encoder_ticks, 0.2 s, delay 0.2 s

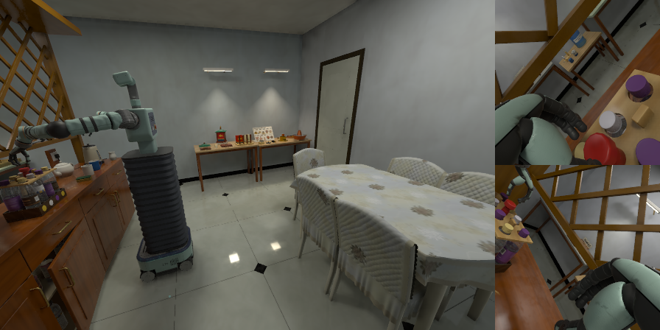R joints 29 74 -16 122 88 -65 37, 462 -260 497, 25 14 -96, 84 47 29, 26, tips 13 20 105, 17 58 105, 3 59 105. L joints 72 48 -68 76 79 -69 65, 623 195 400, 0 0 -100, -100 7 0, 34, tips 12 -16 104, 19 -62 105, 5 -62 105. Torso joints 449. Base. Camera -342 1611 675, -29 -91 -31, -95 31 -4
2380,2889,1870,3435,3045,1309,2470,26,13,20,105,17,58,105,3,59,105,2872,2596,1278,2918,2942,1259,2785,34,12,-16,104,19,-62,105,5,-62,105,449,0,0,2048

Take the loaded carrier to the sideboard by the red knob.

2382,2889,1869,3433,3046,1308,2469,26,13,20,105,17,59,105,3,59,105,2874,2731,1286,3182,2974,1156,2948,62,12,-2,105,19,-76,105,5,-78,105,449,0,0,2048
